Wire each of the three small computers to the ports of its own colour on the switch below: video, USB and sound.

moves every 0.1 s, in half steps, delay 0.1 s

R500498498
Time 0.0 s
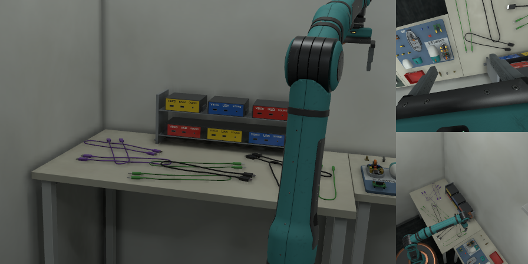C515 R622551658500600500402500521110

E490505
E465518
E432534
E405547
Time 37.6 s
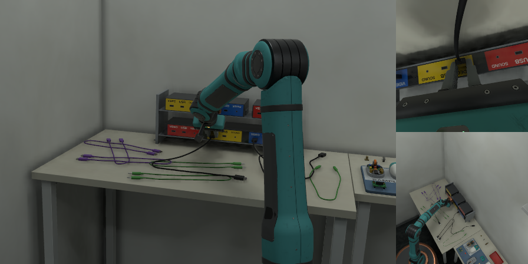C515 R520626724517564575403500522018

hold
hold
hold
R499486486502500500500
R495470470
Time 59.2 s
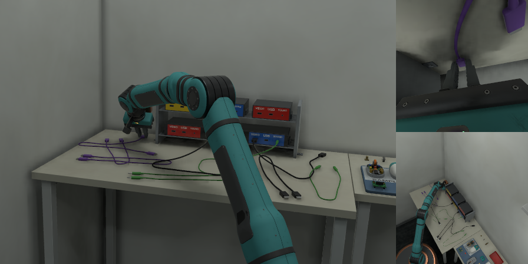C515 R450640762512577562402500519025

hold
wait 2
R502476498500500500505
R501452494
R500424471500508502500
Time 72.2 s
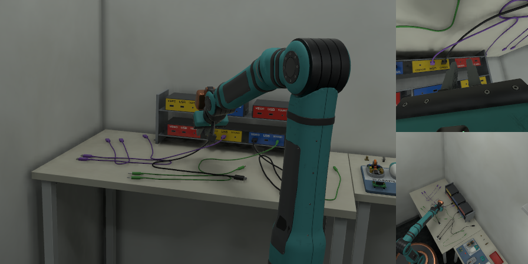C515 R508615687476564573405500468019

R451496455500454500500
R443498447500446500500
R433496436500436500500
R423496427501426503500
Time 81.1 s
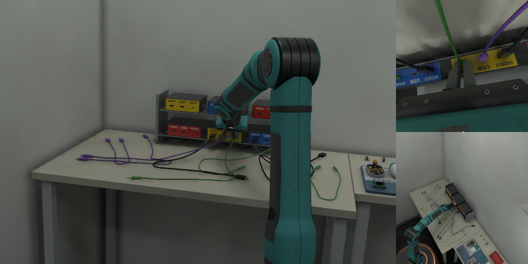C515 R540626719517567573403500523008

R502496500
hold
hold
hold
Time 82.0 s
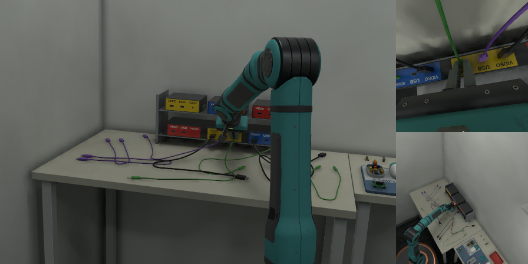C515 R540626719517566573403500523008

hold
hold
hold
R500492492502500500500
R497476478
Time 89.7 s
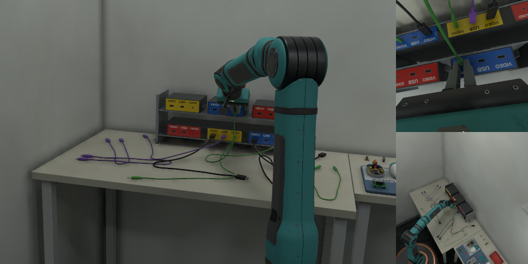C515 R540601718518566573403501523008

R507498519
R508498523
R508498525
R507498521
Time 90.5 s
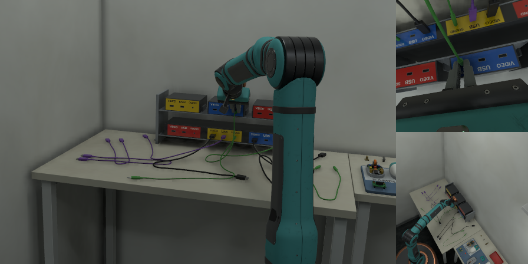C515 R540601720518567572403501523008

hold
hold
R501496498500500500500
hold
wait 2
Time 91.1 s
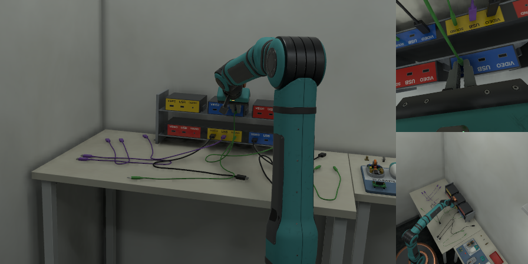C515 R540601720518566573403501523008

hold
R501496498500500500510
hold
hold
hold
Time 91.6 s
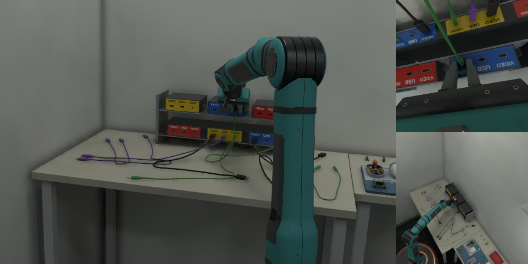C515 R540601720518566573403501523018

R500490490502500500500
R496476476
R489462447
R481452412
R456458393500490500507
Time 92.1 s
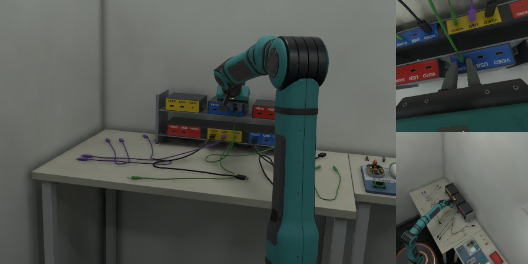C515 R539598716518566573403501523018

R419478394500474502500
R380500417500456502500
R349518444500442500500
R330528466500432500500
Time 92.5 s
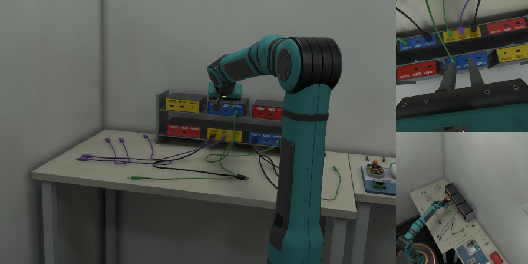C515 R526595701508565575400501509025

R321532480500426500500
R320534483500424502500
R323532484500426502500
R325532484501426502500
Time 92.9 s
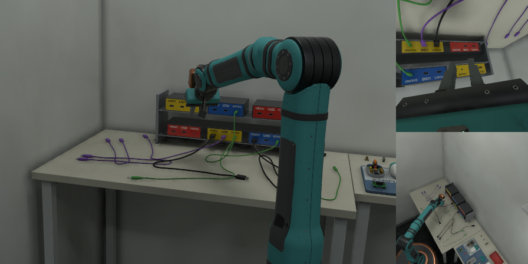C515 R499600697480566572404501472025

R322532482501426503500
R321532482501424503500
R320532479500422504500
R320532479499422504500
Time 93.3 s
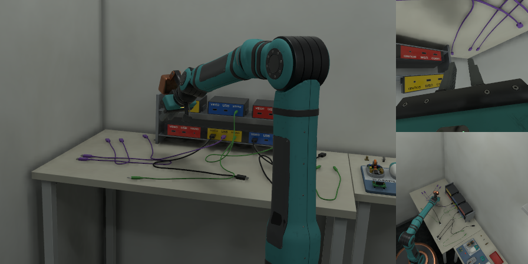C515 R472606695454566559422501437025

R320532476500422506500
R324532476501422504500
R325534476501424504500
R335540477500428504500
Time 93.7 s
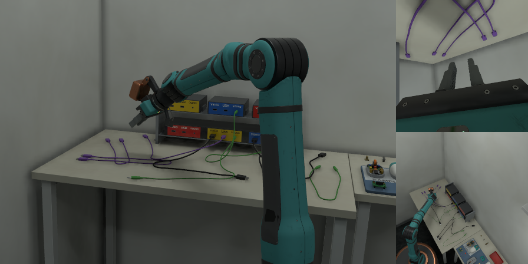C515 R445611691434566535453500412025

R349552480500438504500
R378560486499452504500
R415560491501470502500
R448548496500484502500
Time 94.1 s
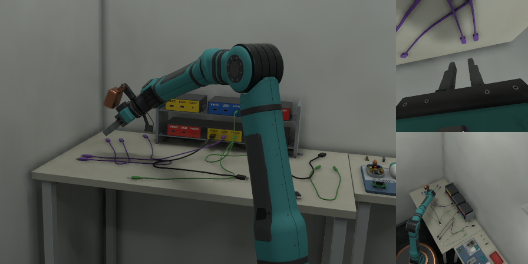C515 R422620688425565513483500401025

R475528498
hold
hold
hold
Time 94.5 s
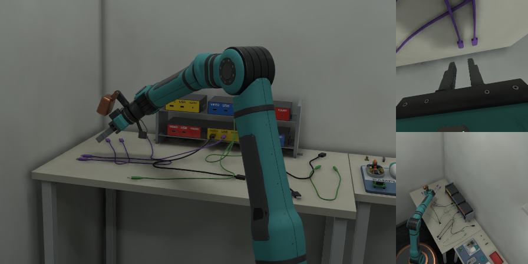C515 R418625688424565509488500401025

hold
hold
R482514500500502500497
R462532503500506500500
R442556503500508500500
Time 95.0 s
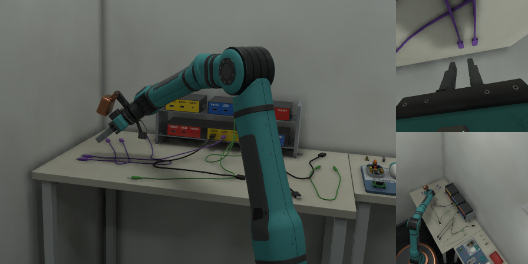C515 R417625688424565510488500401022

R436568504500510502500
R448566502
R466558501
R484536501
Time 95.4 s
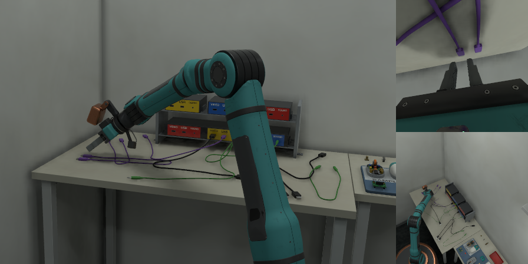C515 R408635689425564513483500401022

R496518499500500500500
hold
hold
R502498498500500500477
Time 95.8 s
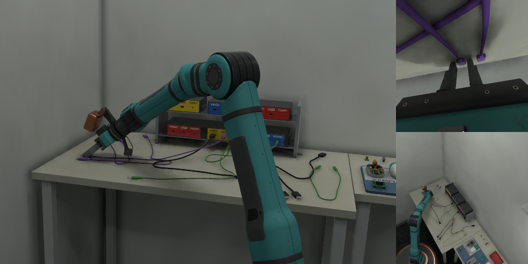C515 R406640690424564513483500402022

hold
hold
hold
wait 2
R502476498500502500500
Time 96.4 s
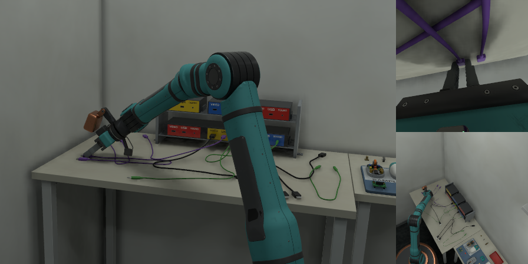C515 R406640689424564513483500402014

R506454501500506500500
R520434509500524500500
R540426517500544500500
R560428524502562500500
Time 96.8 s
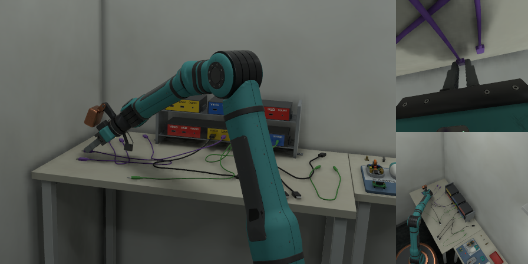C515 R407634690426565517477499403014

R578434528502570499500
R588446531503570501500
R596456533503566501500
R600468533503562501500
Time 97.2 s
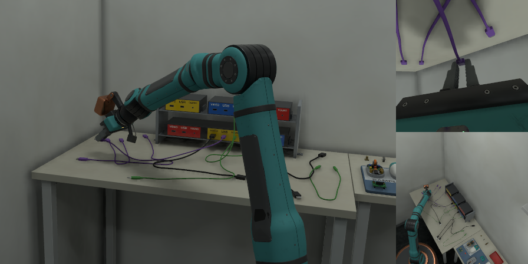C515 R419625695436565542444499417014

R603474531503558500500
R603478530500554500500
R605480530500552500500
R605482531501552498500
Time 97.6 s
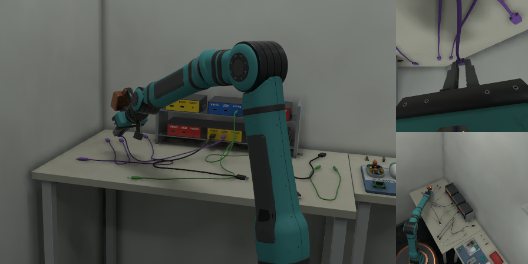C515 R434621700452564560422499438014

R607482530503552500500
R613480532503556499500
R629478535503564499500
R645476539503572499500
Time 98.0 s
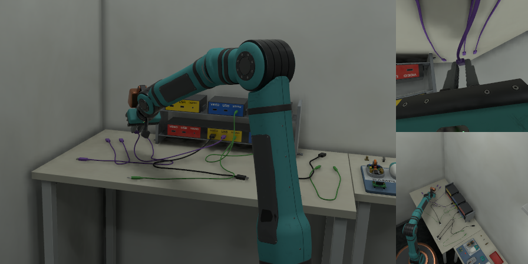C515 R450619705470564570408499462014

R658474541503576499500
R661478542502578499500
R654490549502572498500
R635510558502562498500
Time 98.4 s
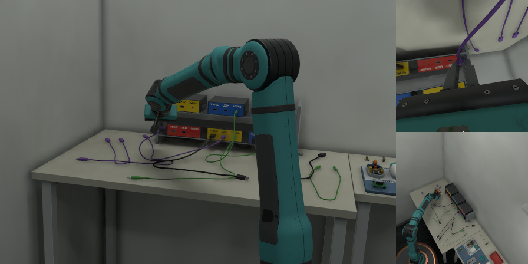C515 R473616711499564577400499499014

R599536566502542498500
R565554569502526498500
R535556561
R520544547
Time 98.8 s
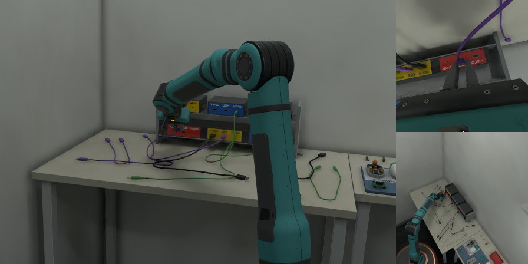C515 R488622721517563575402500522014

R511526528
R507510513500500500500
hold
hold
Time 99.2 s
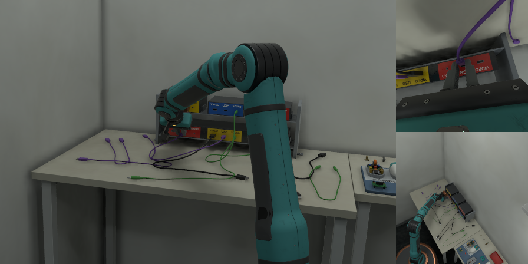C515 R490626726518563575403500523014

R501498498
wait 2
R502496501
R503496505498500500500
R504496509
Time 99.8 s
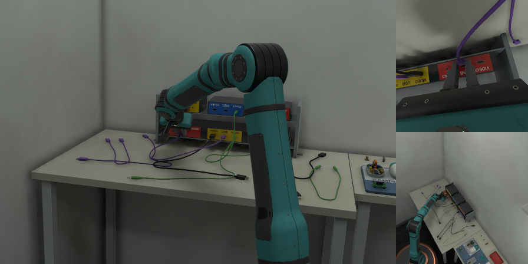C515 R490626726518563575403500523014

R505496511
R505496513
R505496513
R505496513
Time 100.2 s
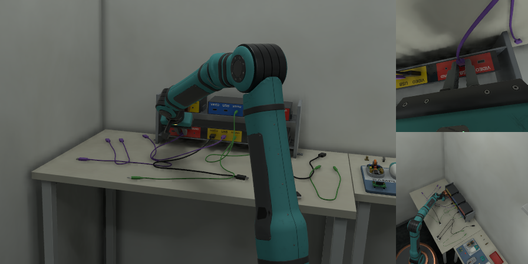C515 R490626729518564575403500523015

R506496515
R506496517
R507496519
R507496523
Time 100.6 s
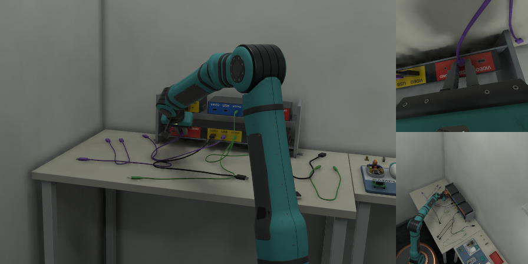C515 R491626730518565574403500523014

R508496525
hold
R506496515
R504496507
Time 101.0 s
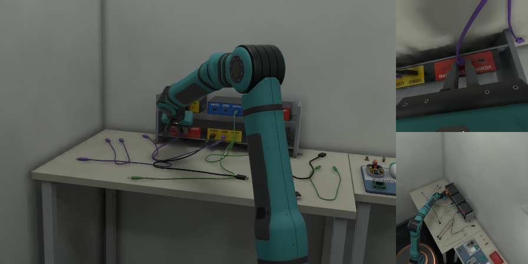C515 R491626731517566573403500523014

R502496501
R502496500
hold
hold
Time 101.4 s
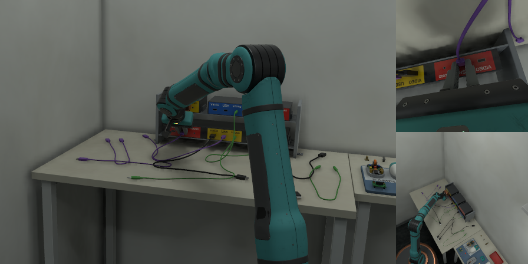C515 R491626731517565574403500523014

R501496498500500500500
hold
hold
hold
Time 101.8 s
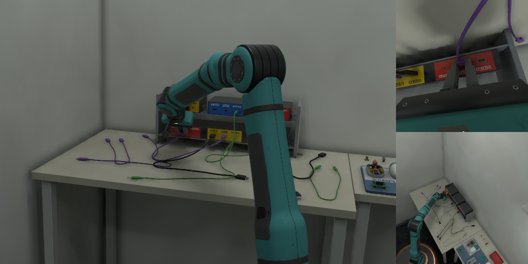C515 R491626731517565574403500523014

hold
R501496498
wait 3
R501496498500500500510
hold
hold
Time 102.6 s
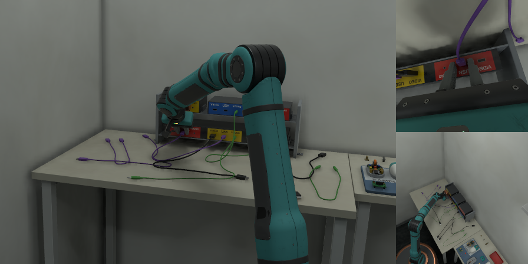C515 R491626731517565574403500523024

hold
R501492494502500500500
R498480484504502499500
R493464463
R486450433
